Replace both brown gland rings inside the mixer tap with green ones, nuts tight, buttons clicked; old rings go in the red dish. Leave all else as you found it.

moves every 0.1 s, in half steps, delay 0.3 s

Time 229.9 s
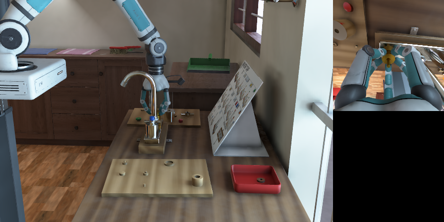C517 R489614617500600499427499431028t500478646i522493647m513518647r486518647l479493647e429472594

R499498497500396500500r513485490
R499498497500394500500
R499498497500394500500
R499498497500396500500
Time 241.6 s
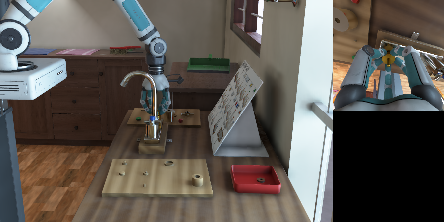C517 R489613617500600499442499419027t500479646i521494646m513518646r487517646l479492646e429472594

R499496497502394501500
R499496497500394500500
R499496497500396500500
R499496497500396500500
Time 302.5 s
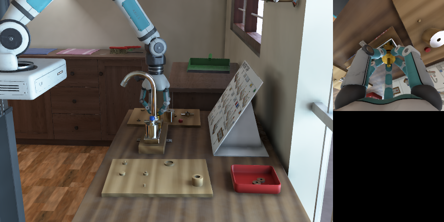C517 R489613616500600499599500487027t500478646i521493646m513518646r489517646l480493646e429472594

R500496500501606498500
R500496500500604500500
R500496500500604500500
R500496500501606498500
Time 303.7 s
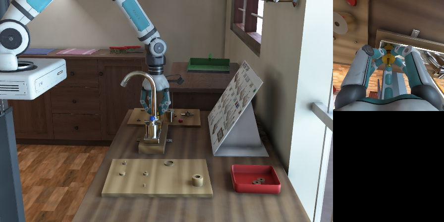C517 R489614617499600500423499436027t500478646i521493646m513518646r489517646l480493646e429472594

hold
Rt500509496i489502495m493489494r505489494l512504494
Rt500503499i497501499m498497499r502497499l504501499
Rt500499500i501500500m500501500r500501500l499500500
hold
R501498498500498500500t500499499m501500499r499500499
R499498497500490500500i501499499m501500499r499500499l500499499
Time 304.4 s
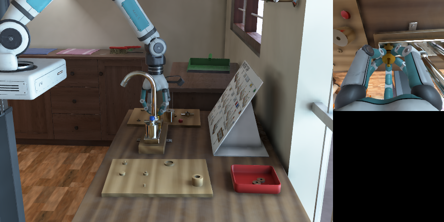C517 R489613617500600500413500450029t500477646i522493647m514519646r488518647l479493647e429472594

R499498497500456500500t500497500i502499500m502501500r499501500l498499500
R499498497500418500500m502501500r499501499l498499499
R499498497500398500500t500498500m501501500
R497498497500396500500
R496498499500396500500m499500500
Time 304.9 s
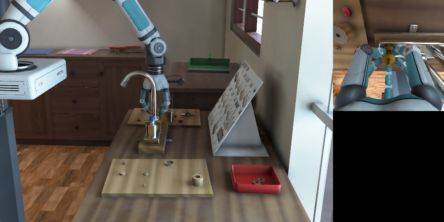C517 R490613617500600500421500439032t500476646i523493646m515520646r486519646l477492646e429472594

R498498499501396498500r499501500
R498498499501396498500t500499501i501499500m500500501r499502501l499500501
R499498497500396500500
R499498497500394500500r499501501
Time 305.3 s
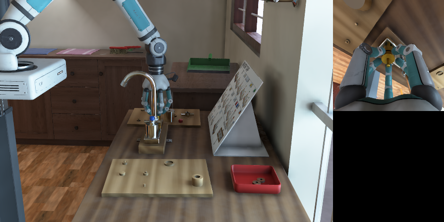C517 R489613616499600500485499401035t500474646i524493646m516521646r486520645l476492646e429472594

R499498497500394500500m500501500
R496498499500396500500
R496498499500396500500
R498498499500396500500
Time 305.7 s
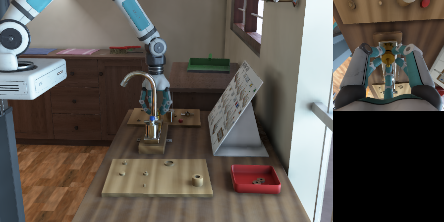C517 R490613616500600500558500419037t500473647i525492646m516521647r485522646l475492647e429472594

R499498497500396500500
R499498497500396500500
R498498499500394500500
R498498499500394500500
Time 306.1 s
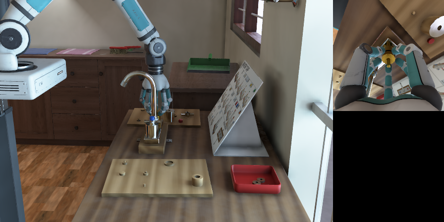C517 R489613617500600500598500483038t500473647i525492646m516522647r484522647l475492647e429472594

R496498499500396500500
R499498497500406500500
R499498497500442500500
hold
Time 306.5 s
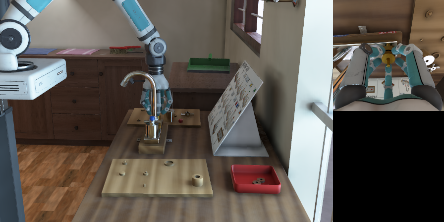C517 R490613617500600500582500557038t500473647i525492646m516522647r484522647l475492647e429472594

hold
Rm500499500
Rt500504500i497501500m498497500r502497500l504501500
Rt500505500i496501500m497496500r503496500l505502500
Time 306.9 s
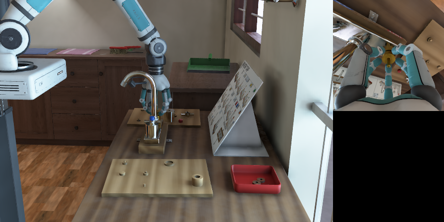C517 R490613616500600500550500587038t500473647i525492646m516522647r484522647l475492647e429472594

Rt500505500m497496500r503496500
Rt500501500i496502500m497496500r503496500l505502500
Ri500501500m500499500r500499500l505502500
R498498499500508500500t500504498i497501498m498496498r503496498l504501498
R498498499500544500500t500509496i490503495m494491494r507491494l510503494
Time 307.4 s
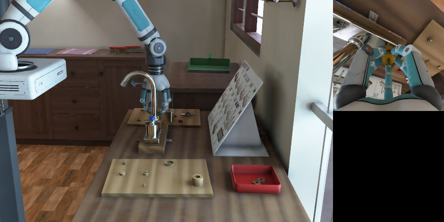C517 R490613616500600500550500587031t500476647i523492647m514519647r486519647l478493647e429472594

R498498499500582500500t500512494i487504493m491488492r509488492l513504492
R498498499500600500500t500511495i487505494r508488493
R498496499501604498500t500513494i485507492m489487492r509486492l516504492
R498496499501606498500t500514493i484507491m488486491r510484490l517504490
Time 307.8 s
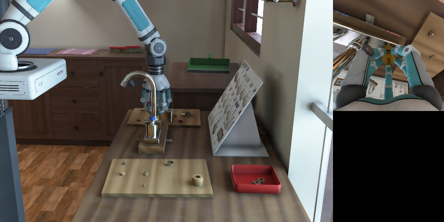C517 R490614616500600500567500574029t500477647i521492646m513517646r488518647l480494647e429472594

R498496499500606500500l518504490
R498496499500606500500
R498496499500604500500r510484490
R499496497501604498500
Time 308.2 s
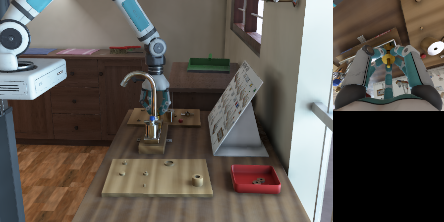C517 R489614616500600500600500506027t500478646i520492646m512517646r488518646l480494646e429472594

R499496497501606498500
R498496499500606500500
R498496499502604501500
R499496497500604500500
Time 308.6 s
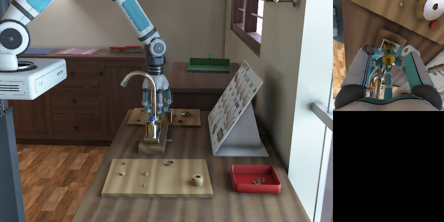C517 R489614616500600499576500435027t500478646i520492646m512517646r488518646l480494646e429472594

R499496497500604500500
R498496499501604498500i485508492m490486491r509483490l518504490
R498496499501606498500
R499496497500606500500
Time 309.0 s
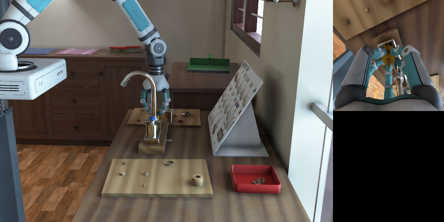C517 R489614616499600500508500400027t500478646i520493646m512517646r487518646l480494646e429472594

R499496497500606500500
R499496497500594500500
R499496497500558500500
hold
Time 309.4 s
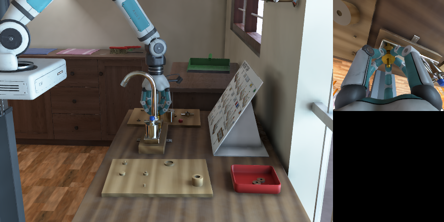C517 R489614617500600500436500423027t500478646i520493646m512517646r487518646l480494646e429472594

hold
Rt500512494i486507492r509484491l518503490
Rt500506497i493503496m495493496r505492496l509502496
Rt500499500i500500501m500500501r501500500l500501500
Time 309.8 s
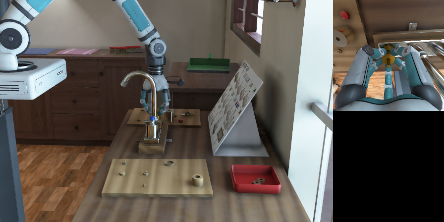C517 R489614617500600500413500450027t500478646i520493646m512517646r487518646l480494646e429472594

Ri501500500m501500500r500501500l499500500
Ri501500500m501501500
R498498499500498500500t500500499i501500499r500500499l500500499
R498498499500492500500t500499499i501500499m501501499r499501499l499499499
R498498499500456500500t500497500i503499500m502502499r498502499l498499499
R499498497500418500500t500497500m502502499
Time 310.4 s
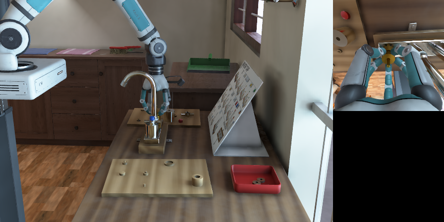C517 R489614616500600500413500450031t500476647i522493647m513519647r486520647l478493647e429472594

R497498497500398500500t500498500i502499500
R496498499500396500500
R498498499500396500500
R498498499500396500500l499499500
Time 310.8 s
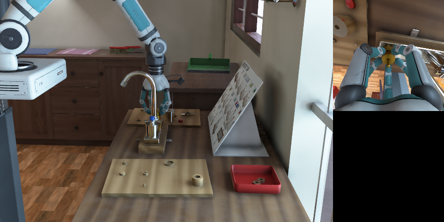C517 R490614617500600500433499426036t500474646i524492646m514521646r484521646l476493646e429472594

R499498497502396501500i501500501m501500501
R497498497502394501500t500500501l499499501
R499498497500394500500
R498498499501396498500
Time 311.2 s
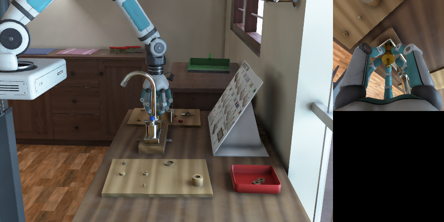C517 R490614617500600499504499400037t500473646i524492646m515522646r484522646l476492646e429472594

R498498499500396500500
R497498497500396500500
R498498499500396500500
R498498499500396500500
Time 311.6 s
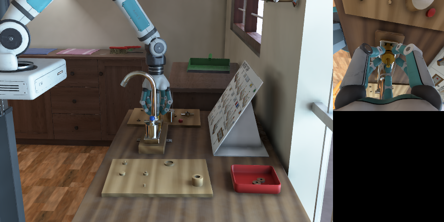C517 R490614617500600500573500432038t500473647i526491647m516522647r484522646l475491647e429472594

R498498499500394500500
R497498497500394500500
R497498497500396500500
R499498497500396500500
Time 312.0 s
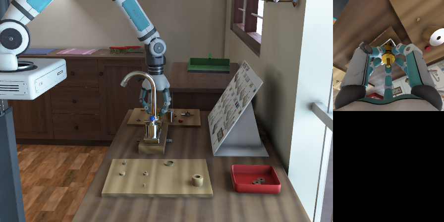C517 R490614617500600500600500502038t500473647i526491647m516522647r484522646l475491647e429472594

R498498499500406500500
R498498499500442500500
hold
hold
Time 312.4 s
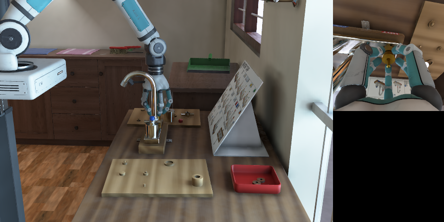C517 R489614616500600500570500571038t500473647i526491647m516522647r484522646l475491647e429472594

Rt500501500m499499500l501501500
Rt500505500i496502500m497497500r502498501l504502500
Rt500506500i495502500m497496500r503497501l505502500
Rt500506500i495502500m497495500l506502500
Rt500501500m497495500r504495500l506502500
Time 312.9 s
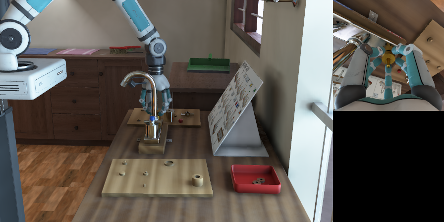C517 R489614617500600500550500587038t500473647i526491647m516522647r484522646l475491647e429472594

Rt500500499i499500499m499499499r504495499l501500499
R499498497500508500500t500503499i497501499m498498499r501498499l504501499
R499498497500544500500t500509497i490503496m494493496r504494496l510503495
R499498497500582500500t500513494i484505492m490487492r508488492l517505491
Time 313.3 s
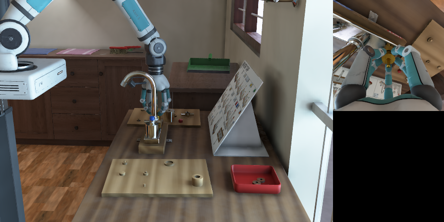C517 R489614617500600500550500587030t500478648i523493648m513518648r486519647l478493648e429472594

R498498499501602498500t500516492i479507488m487483488r511484489l521506488
R498498499501604498500i480506489
R498498499500604500500m487484489l521504489
R498496499500606500500
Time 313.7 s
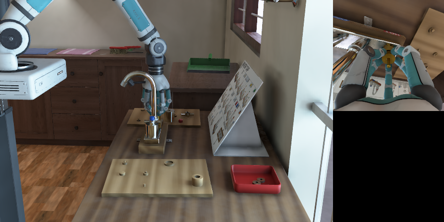C517 R489614616500600500574500567027t500479647i522493647m513517647r488518647l479494647e429472594

R499496497501606498500
R499498497501604498500
R499496497502604501500
R499496497502606501500
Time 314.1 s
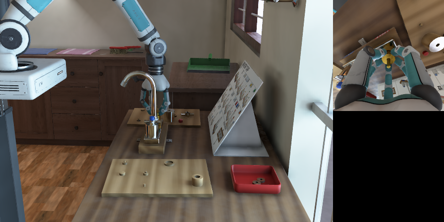C517 R489614616500600499600500496026t500479647i521494647m513517647r488517646l479494647e429472594

R499498497500606500500
R498496499498604499500
R498496499498604499500
R499498497501606498500
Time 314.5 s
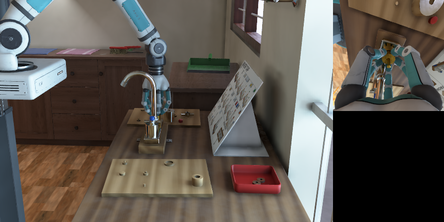C517 R489614616499600500569501427026t500479647i521494647m513517647r488517646l479494647e429472594

R499496497501606498500
R499496497500604500500
R499498497500604500500r511486491l521503489
R499496497500604500500
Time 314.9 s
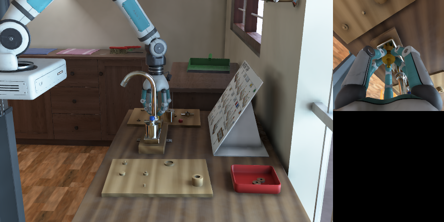C517 R489614617500600500498500400026t500479647i521494647m513517647r488517646l479494647e429472594

R499496497500596500500
R499498497500558500500
R499496497498520499500
hold
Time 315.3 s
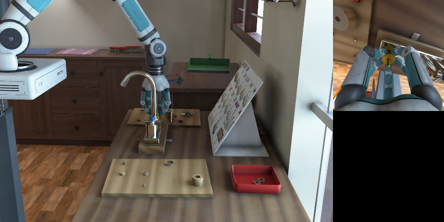C517 R489614617500600500429500429026t500479647i521494647m513517647r488517646l479494647e429472594

R499498497500500500500
hold
hold
Rt500510495i486503493m491489493r508490494l516502493
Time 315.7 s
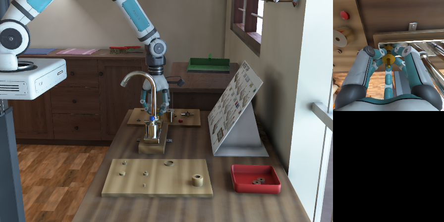C517 R489614617500600500413500450026t500479647i521494647m513517647r487517647l479494647e429472594

R499496497500498500500t500503498i496501498m497497498r502497498l505500498
Rt500499500i501500500m500501500r500501500l499500500
hold
Rt500499500i501500500m501500500r500501500
R498498499500490500500m501500500l500499500
R498498499500456500500t500497499i503499499m502502499r499502499l498499499
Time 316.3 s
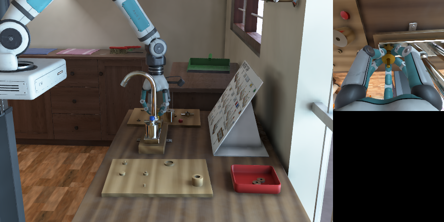C517 R489614616500600500413500450029t500478647i522494647m513519647r486519647l478494648e429472594

R496498499500418500500t500495500i504498500m503504499r497504499l495498499
R497498497500398500500t500496500r497504499l496498499
R499498497501396498500t500498500i501499500m501502500r498503500l498499500
R498498499501396498500r500500501
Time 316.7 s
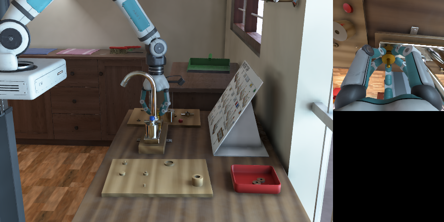C517 R490614617499600500426500432033t500476647i524493647m514520647r485520647l476493647e429472594

R496498499500396500500l501500500
R498498499500396500500r501499500
R499498497500396500500
R499498497500394500500
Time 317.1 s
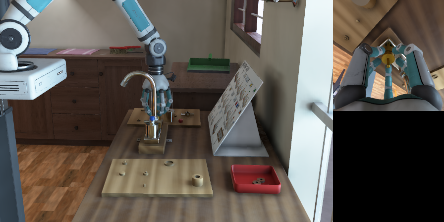C517 R489614617500600500494500400039t500473647i526492647m516522646r483523647l473492647e429472594

R499498497500394500500
R498498499500396500500
R496498499500396500500
R496498499500396500500
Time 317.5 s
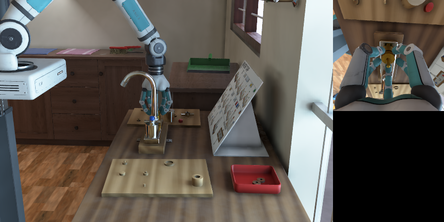C517 R490614616500600500566500425039t500473647i526492647m516522646r484522647l474492647e429472594

R499498497500396500500
R499498497500396500500
R499498497500394500500
R498498499500394500500
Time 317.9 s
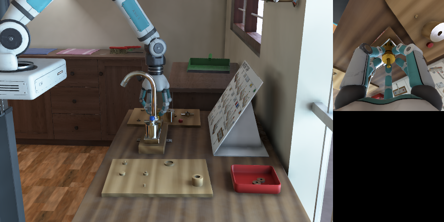C517 R489614617500600500600500492039t500473647i526492647m516522646r484522647l474492647e429472594

R498498499500396500500
R498498499500406500500
R499498497500442500500
hold
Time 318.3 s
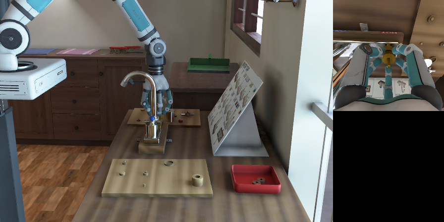C517 R490614617500600500577500564039t500473647i526492647m516522646r484522647l474492647e429472594

hold
Rt500501500l501500500
Rt500504500i496501500m498497500r502497500l504501500
Rt500505500i495501500m498496500r503496500l505501500
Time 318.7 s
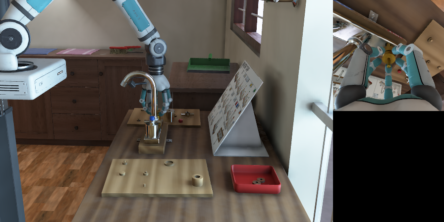C517 R490614616500600500550500587038t500473647i526492647m516522646r484522647l474492647e429472594

Rt500505500m497496500l505502500
Rt500505500i495501500m497496500r503496500l506502500
Rt500500499i499500500m500500499r503496500l506502500
R498498499500508500500m500500499r503496500l501500499
R498500499500544500500t500505497i494502497m496494497r503496497l506502496
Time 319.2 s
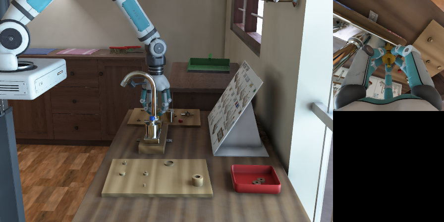C517 R490614616500600500550500587031t500477647i523493647m514520647r486519647l478493647e429472594

R496500499500582500500t500511496i487504494m492489495r506492494l512504493
R496498499500602500500t500513495i484506492m491487493r507489492l515505492
R496498499501604498500t500514494i483507491m490486492r508486492l517505491
R498498499501604498500t500514493i482507489m490484490r509485490l519505489
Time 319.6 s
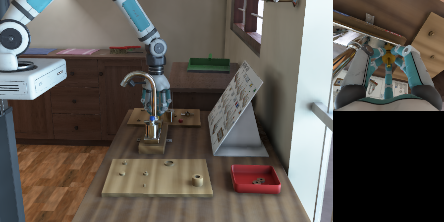C517 R490614616500600500568500574029t500477646i522492647m513519646r488517647l480494647e429472594

R498498499500606500500i482506490m490483490l519505490
R500498500500606500500m491483490
R500498500500604500500
R500496500501604498500
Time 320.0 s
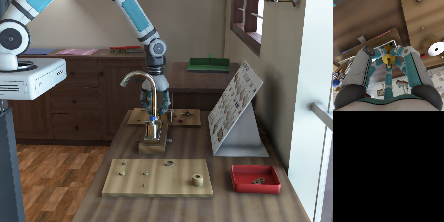C517 R489614616500600500600500506027t500479646i521494646m512519646r488517646l480494646e429472594

R500498500501606498500
R500498500501606498500
R501496498500604500500
R501498498500604500500
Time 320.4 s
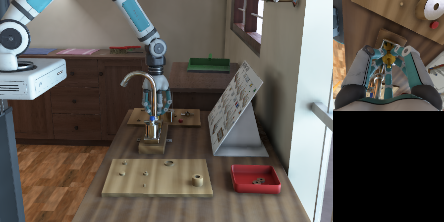C517 R489614616500600499576500434027t500479647i521493646m512519646r488517646l480494647e429472594

R501498498501606498500m492482490r509485491
R501496498501606498500
R501498498500604500500
R501498498500604500500
